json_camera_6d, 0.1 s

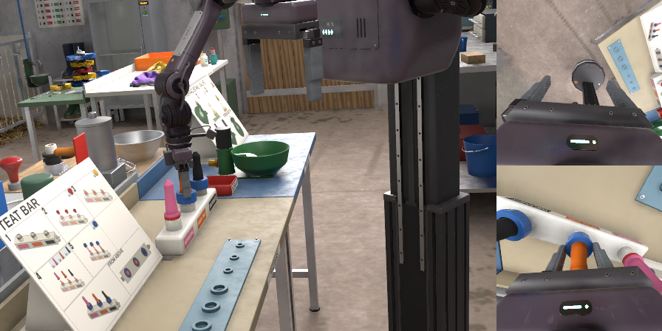R -169 65 1729, 9 96 27, 22 25 -94, 52. L 51 -109 919, 9 96 28, -63 -16 76, 110. Base. Camera 639, -9 -96 -28
{"right": {"position": [-0.169, 0.065, 1.729], "rotation": [0.970, -0.150, 0.192, 0.224, 0.247, -0.943], "gripper": 0.052}, "left": {"position": [0.051, -0.109, 0.919], "rotation": [-0.769, 0.247, -0.590, -0.633, -0.160, 0.757], "gripper": 0.110}, "base": [0.000, 0.000, 0.000]}

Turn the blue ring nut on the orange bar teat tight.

{"right": {"position": [-0.169, 0.065, 1.730], "rotation": [0.969, -0.018, -0.248, -0.231, 0.293, -0.928], "gripper": 0.044}, "left": {"position": [0.051, -0.109, 0.919], "rotation": [-0.768, 0.248, -0.590, -0.633, -0.161, 0.757], "gripper": 0.110}, "base": [0.000, 0.000, 0.000]}
